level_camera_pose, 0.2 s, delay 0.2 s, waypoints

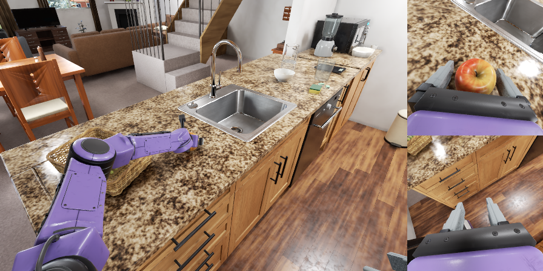R 308 396 178, -27 70 66, 92 0 38, 51. L -59 573 803, 12 57 81, 99 0 -15, 94. Camera 1511, 0 56 83, 100 0 0
R577599294473570566592500538051 L485643451512557581599500485094

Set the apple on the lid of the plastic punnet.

R577599295473570566592500538051 L485643451512558581599500486085
